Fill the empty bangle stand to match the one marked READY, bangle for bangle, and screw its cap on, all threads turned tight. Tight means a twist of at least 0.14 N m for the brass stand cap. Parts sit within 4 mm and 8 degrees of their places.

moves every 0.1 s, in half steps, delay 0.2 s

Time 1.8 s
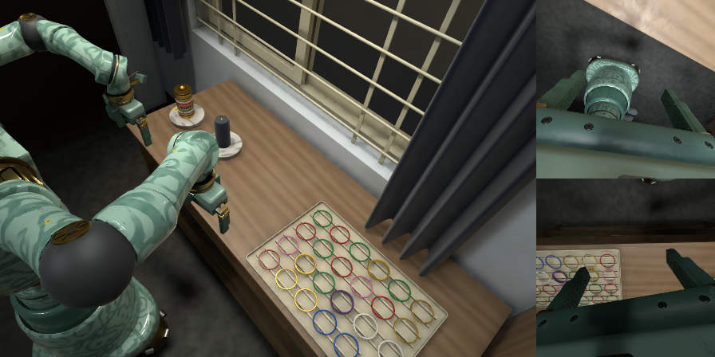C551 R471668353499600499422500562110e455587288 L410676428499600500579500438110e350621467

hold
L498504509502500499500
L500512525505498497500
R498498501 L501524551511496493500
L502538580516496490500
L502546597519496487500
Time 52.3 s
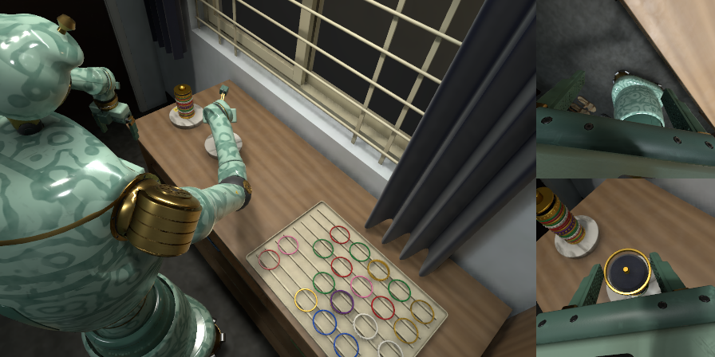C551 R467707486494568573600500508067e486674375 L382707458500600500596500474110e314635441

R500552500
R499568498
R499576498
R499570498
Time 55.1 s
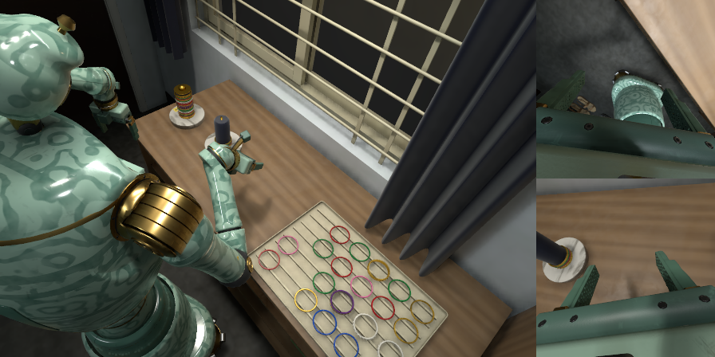C551 R496705430543568560581501441082e488695334 L382707458500600500596500474110e314635441

R526528419498538501500
R524532417500538500500
R521532416499538498500
R520534418498538499500
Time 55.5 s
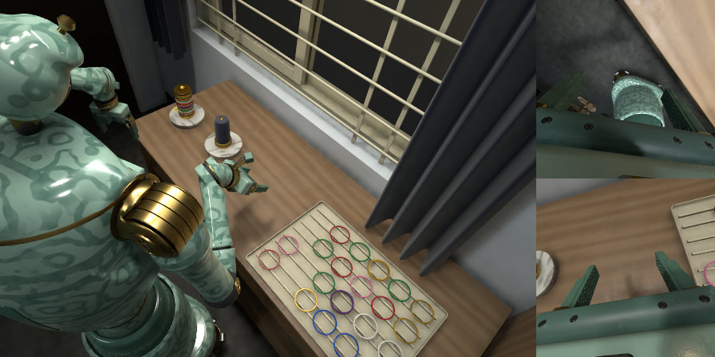C551 R502710412557568545562501421082e480697322 L382707458500600500596500474110e314635441

R522534418498538501500
R522534418500538500500
R519534416500538500500
R519534416498538501500
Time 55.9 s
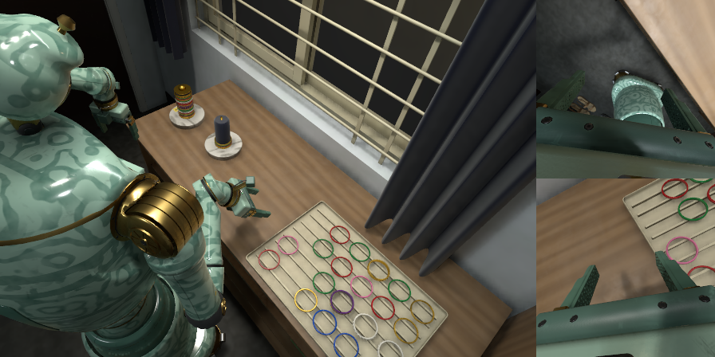C551 R506717394568568528537501407082e473698311 L382707458500600500596500474110e314635441

R520532418498538499500
R520532418498538499500
R518532419500536500500
R516530426500534500500
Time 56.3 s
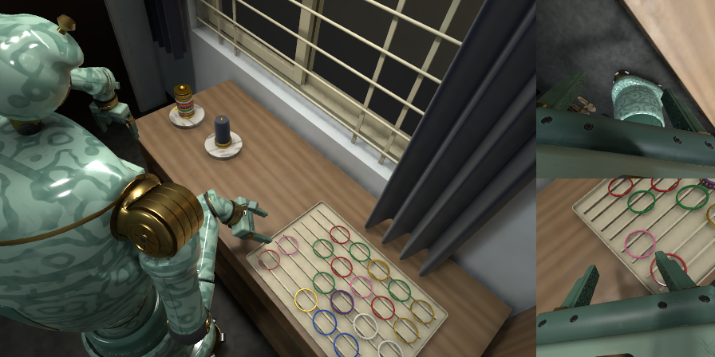C551 R510723379572568510513500401082e465697302 L382707458500600500596500474110e314635441

R512522443500526500500
R507514465498516501500
R504508482498508501500
hold
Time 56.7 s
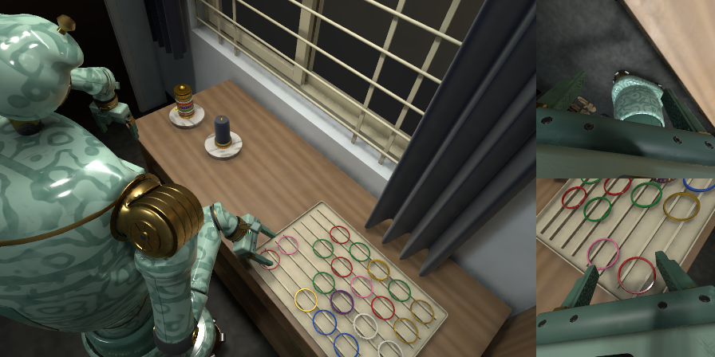C551 R514729362573568491488500401082e459695297 L382707458500600500596500474110e314635441

hold
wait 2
R500508500
R498518499
R498528499
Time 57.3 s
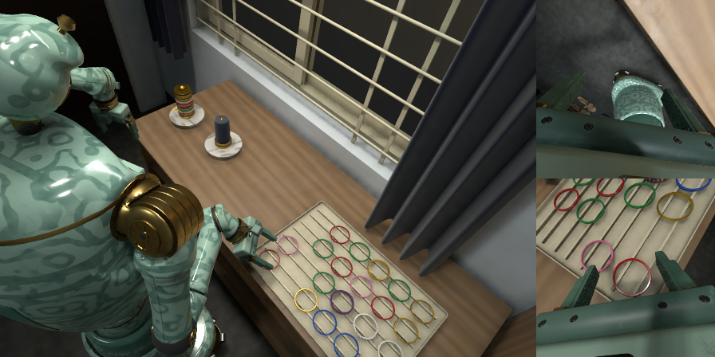C551 R514730361572568489486500401082e458695297 L382707458500600500596500474110e314635441

R498536499
R498532501
R498524501
R499514498
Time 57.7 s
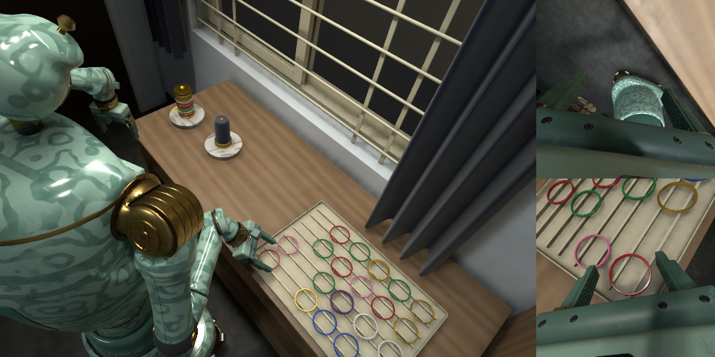C551 R514736361572568489486500401082e459695296 L382707458500600500596500474110e314635441

R499506498
R500502500
hold
hold
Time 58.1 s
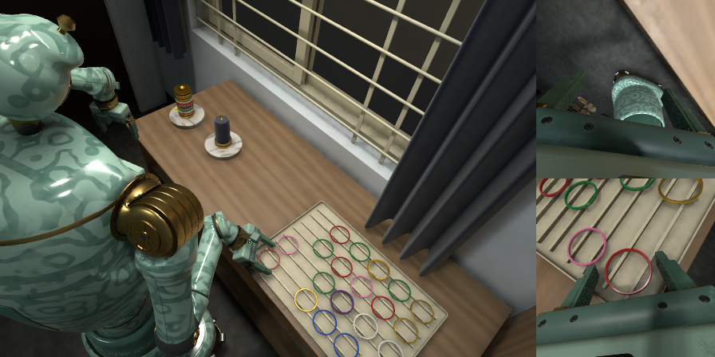C551 R514740361572568489486500401082e459695296 L382707458500600500596500474110e314635441

R499500498500500500483
hold
hold
R500500500500500500497
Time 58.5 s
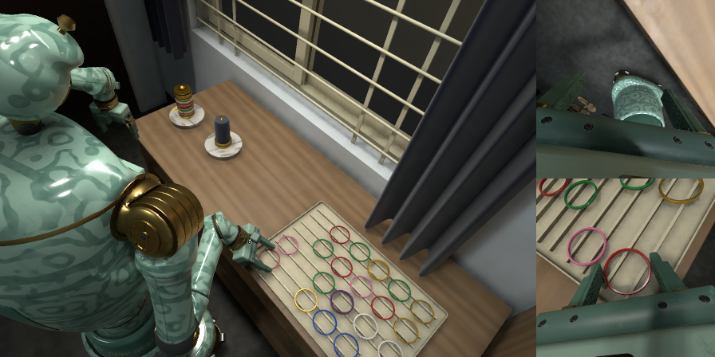C551 R514740361572568489486500401067e459695296 L382707458500600500596500474110e314635441

R500496500500498500497
R500484500500494500500
R499466504500488500500
R489444521500478500500
R478430541500470500500
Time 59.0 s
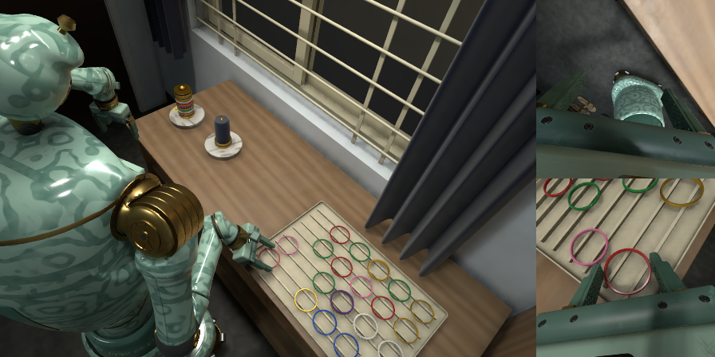C551 R514738361573568492489500401067e460695295 L382707458500600500596500474110e314635441

R466438561500466500500
R458450577500464500500
R454456586500462500500
R451456589502462499500
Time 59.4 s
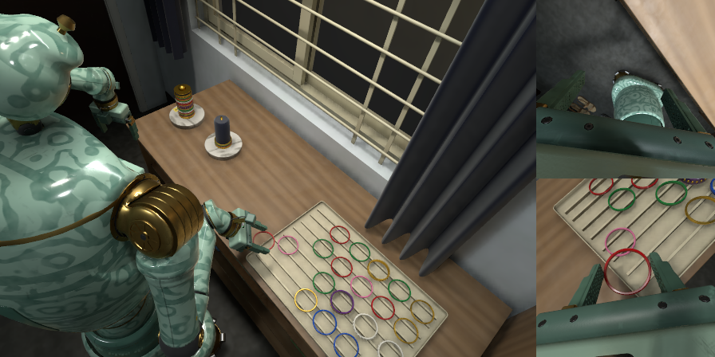C551 R509726369573569506509500400067e462694294 L382707458500600500596500474110e314635441

R450456587502462499500
R452458587500462500500
R452458587500462500500
R450458587502462499500
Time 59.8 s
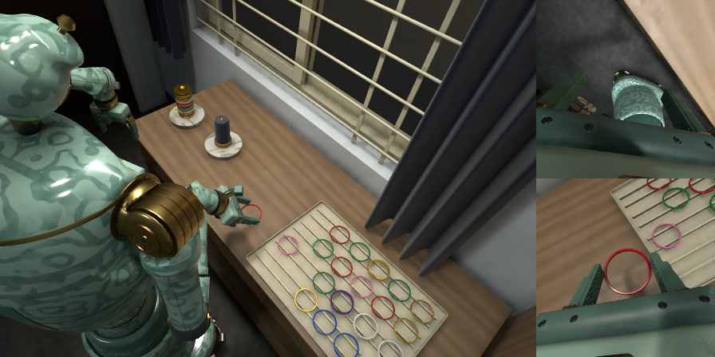C551 R497715391567568529540500408067e465697304 L382707458500600500596500474110e314635441

R450458587502462501500
R453458589501462502500
R456462592500462500500
R461468597500462500500
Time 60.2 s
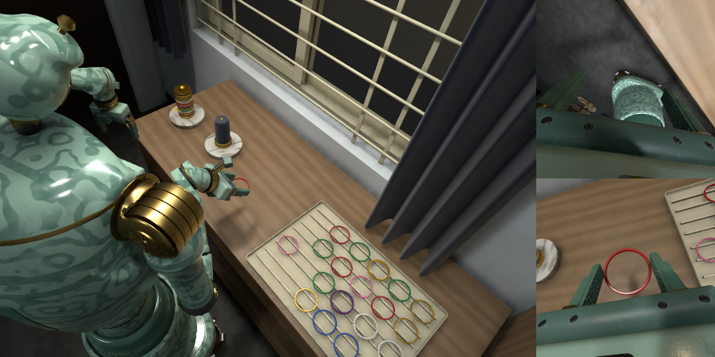C551 R488707407558568545561500421067e467699318 L382707458500600500596500474110e314635441

R466476600501462502500
R473482602502462501500
R480488605502462501500
R485494607501462502500
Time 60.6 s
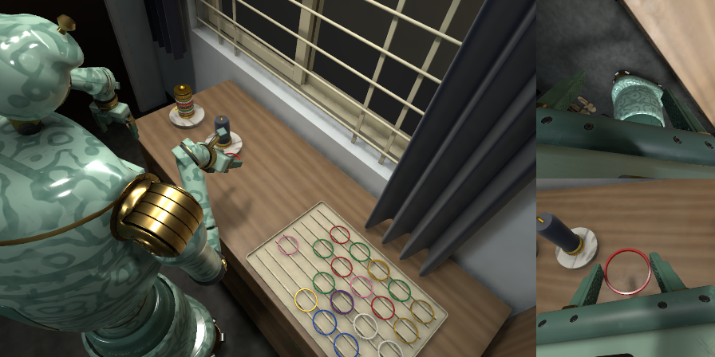C551 R479700431541568560583499444067e471698335 L382707458500600500596500474110e314635441

R485498607501462502500
R484500605501462502500
R482500604502462501500
R477500601502462501500
